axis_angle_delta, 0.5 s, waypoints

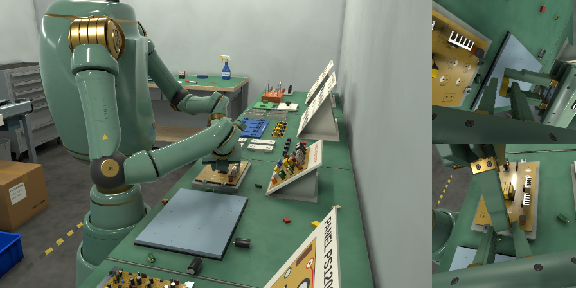R 360 -136 889, 0 71 -71, 100 0 0, 25. L 360 -114 899, -1 -71 -71, 1 -71 71, 22. Base. Camera 297 -1138 1306, 5 95 -32, 100 -5 0

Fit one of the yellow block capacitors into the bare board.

right gripper: 2.1
left position: 0.0 -0.1 -0.1; gripper: 0.6
